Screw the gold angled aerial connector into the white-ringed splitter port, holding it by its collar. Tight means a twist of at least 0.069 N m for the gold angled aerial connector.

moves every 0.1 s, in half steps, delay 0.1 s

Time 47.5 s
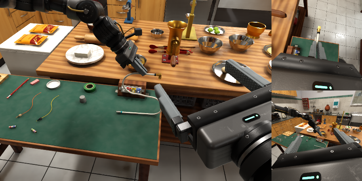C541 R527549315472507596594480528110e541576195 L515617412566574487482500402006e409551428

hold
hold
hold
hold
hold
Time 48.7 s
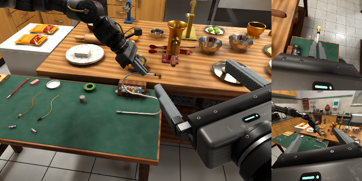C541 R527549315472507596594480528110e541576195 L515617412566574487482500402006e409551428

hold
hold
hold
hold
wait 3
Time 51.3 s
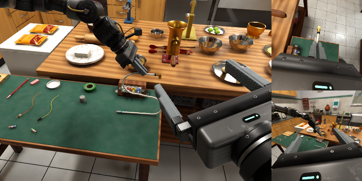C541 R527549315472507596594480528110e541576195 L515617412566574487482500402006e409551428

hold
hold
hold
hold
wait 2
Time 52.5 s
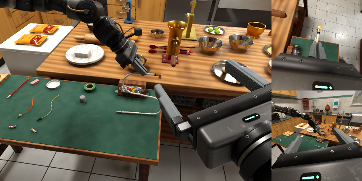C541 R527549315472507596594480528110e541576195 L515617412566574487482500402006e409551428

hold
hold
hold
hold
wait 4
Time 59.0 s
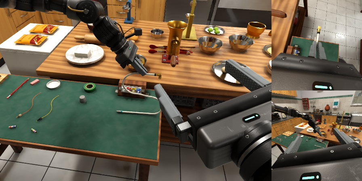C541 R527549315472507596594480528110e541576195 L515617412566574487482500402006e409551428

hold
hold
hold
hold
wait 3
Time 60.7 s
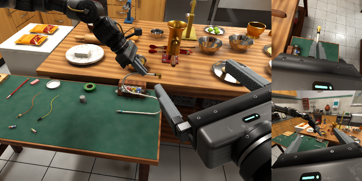C541 R527549315472507596594480528110e541576195 L515617412566574487482500402006e409551428

R497510512499500506460 L499500498
R496524528498502514460 L498498497500500497500
R493540548498504527460 L497498492499498496500
R491554562496506535460 L496498491500498493500
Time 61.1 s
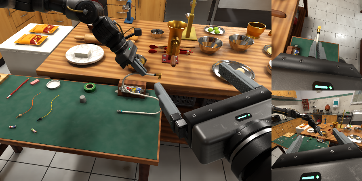C541 R526552319473506596595486528096e541578198 L515617411566574488482500402006e409551428

R489564573495506541460 L496498488498498491500
R489568578493506545460 L495498486498500491500
R488572581495506546470 L495498486498498491500
R488572581495506546500 L496498488498498491500
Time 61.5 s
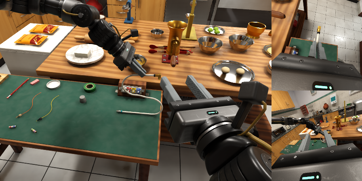C541 R524565333475502597596515525039e533591210 L514617409570570488483500402006e405553428

R487574582493506548500 L495500486498498491500
R489572583493506548500 L496498488500498490500
R489574583493506545500 L495498486500498490500
R491574582493508545500 L495496486500500490500
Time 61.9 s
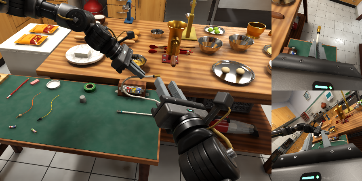C541 R522579350478498598587546520030e521602224 L513617406575566489484501401006e402555427

R490574580495508546500 L495496486498500491500
R490574580493508548500 L495496486498498491500
R491572582495506546500 L495498486498498491500
R491572582493506545500 L495498486498498491500
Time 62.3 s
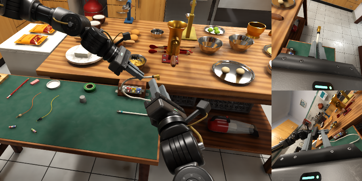C541 R519594366484495599569571515030e510608238 L512616404578561489485501401006e399557427

R493568578494506542500 L496498488498498491500
R493564575494506539500e459498575 L496498488498498491500
R497558570495506536500 L495498486500500490500
R495548561496506531500 L495498486500500493500
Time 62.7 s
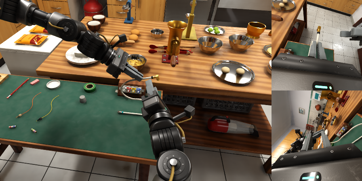C541 R517608382488495599546588510030e502609253 L511616401582556489486501401006e396559426

R497536547496504521500 L496498491501498494500
R500524533496502515500 L498498494499498496500
R502514516
hold
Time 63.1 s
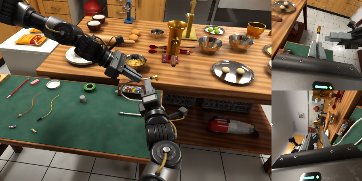C541 R517614391491495600533594507030e499607264 L510616400584553490487501401006e394561425

R500500500
hold
hold
hold
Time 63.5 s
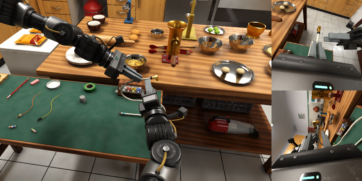C541 R517615391491496600533594507030e499606264 L510615399584553490487501401006e393561425

hold
hold
hold
hold
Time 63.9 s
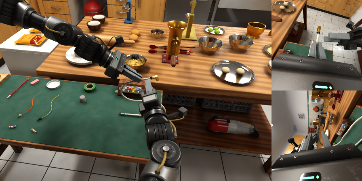C541 R517615391491496600533594507030e499606264 L510616399584553490487501401006e393561425

hold
hold
hold
hold
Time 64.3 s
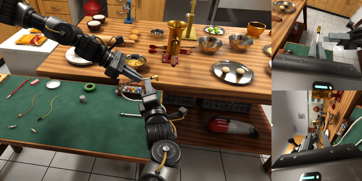C541 R517615391491496600533594507030e499606264 L510615400584553490487501401006e393561425

hold
hold
hold
hold
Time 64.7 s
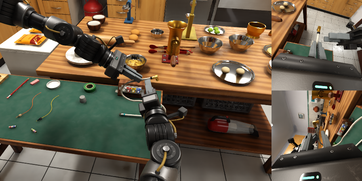C541 R517615391491496600533594507030e499606264 L510615399584553490487501401006e393561425

hold
hold
hold
hold
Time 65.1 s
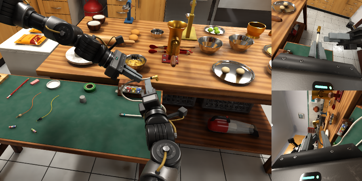C541 R517615391491496600533594507030e499606264 L510615399584553490487501401006e393561425

hold
hold
hold
hold
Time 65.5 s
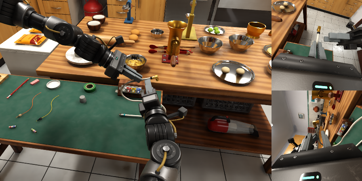C541 R517615391491496600533594507030e499606264 L510615399584553490487501401006e393561425

hold
hold
hold
hold
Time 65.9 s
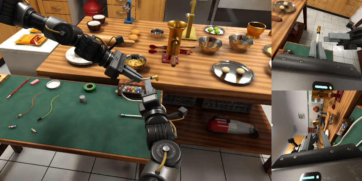C541 R517615391491496600533594507030e499606264 L510615399584553490487501401006e393561425

hold
hold
hold
hold
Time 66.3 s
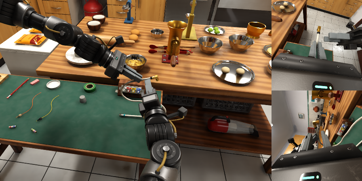C541 R517615391491496600533594507030e499606264 L510615399584553490487501401006e393561425

hold
hold
hold
hold
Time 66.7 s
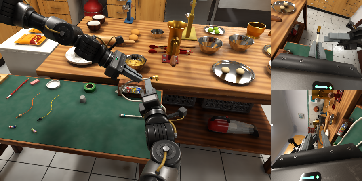C541 R517615391491496600533594507030e499606264 L510615399584553490487501401006e393561425

hold
hold
hold
hold
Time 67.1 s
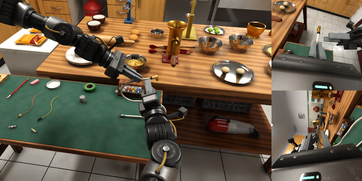C541 R517615391491496600533594507030e499606264 L510615399584553490487501401006e393561425

hold
hold
hold
hold
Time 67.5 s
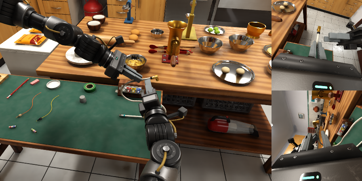C541 R517615391491496600533594507030e499606264 L510615399584553490487501401006e393561425

hold
hold
hold
hold
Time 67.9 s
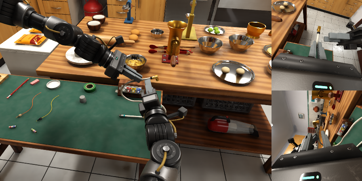C541 R517615391491496600533594507030e499606264 L510615399584553490487501401006e393561425

hold
hold
hold
hold
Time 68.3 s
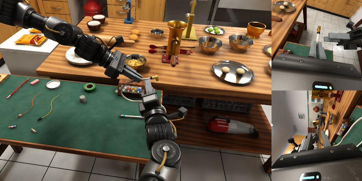C541 R517615391491496600533594507030e499606264 L510615399584553490487501401006e393561425

hold
hold
hold
hold
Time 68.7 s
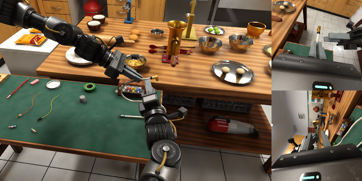C541 R517615391491496600533594507030e499606264 L510615399584553490487501401006e393561425

hold
hold
hold
hold
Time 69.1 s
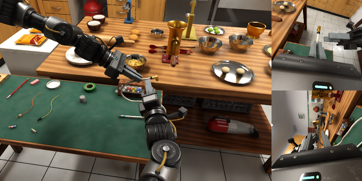C541 R517615391491496600533594507030e499606264 L510615399584553490487501401006e393561425

hold
hold
hold
hold
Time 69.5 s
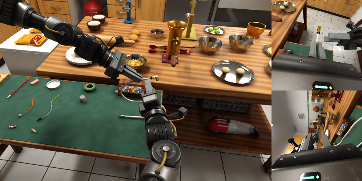C541 R517615391491496600533594507030e499606264 L510615399584553490487501401006e393561425

hold
hold
hold
hold
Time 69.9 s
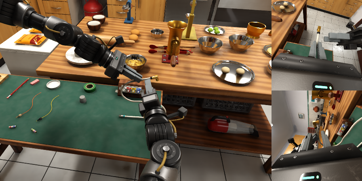C541 R517615391491496600533594507030e499606264 L510615399584553490487501401006e393561425

hold
hold
hold
hold
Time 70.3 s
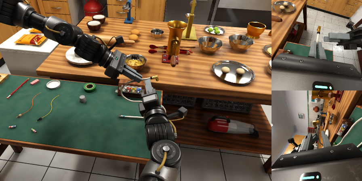C541 R517615391491496600533594507030e499606264 L510615399584553490487501401006e393561425

hold
hold
hold
hold
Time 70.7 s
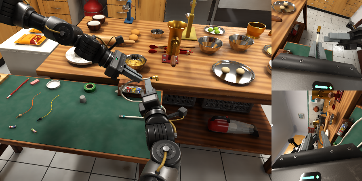C541 R517615391491496600533594507030e499606264 L510615399584553490487501401006e393561425

hold
hold
hold
hold
hold
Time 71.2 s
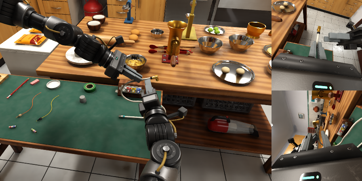C541 R517615391491496600533594507030e499606264 L510615399584553490487501401006e393561425

hold
hold
hold
hold
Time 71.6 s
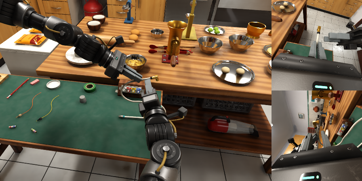C541 R517615391491496600533594507030e499606264 L510615399584553490487501401006e393561425

hold
hold
hold
hold
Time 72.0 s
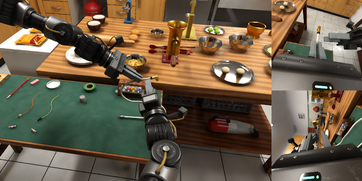C541 R517615391491496600533594507030e499606264 L510615399584553490487501401006e393561425

hold
hold
hold
hold
